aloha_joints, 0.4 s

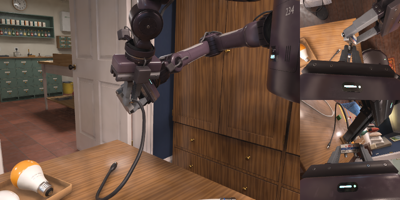R joints 78 59 -98 112 -6 13 -173, 535 -16 161, 33 90 -29, 49 10 86, 54. L joints 97 35 -85 106 -72 0 -73, 521 19 168, 24 -35 -91, -82 -57 1, 11. Torso joints 645. Base. Camera 402 631 294, 11 -97 -20, -99 -11 1
[1.686, 0.618, -1.492, 1.852, -1.259, -0.001, -1.275, 0.10, 1.367, 1.037, -1.707, 1.962, -0.106, 0.224, -3.015, 0.49, 0.645, 0.000, 0.000, 0.000]

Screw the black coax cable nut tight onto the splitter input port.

[1.861, 0.476, -1.708, 2.036, -1.291, -0.389, -1.228, 0.07, 1.365, 1.039, -1.706, 1.966, -0.102, 0.215, -3.013, 0.36, 0.645, 0.000, 0.000, 0.000]
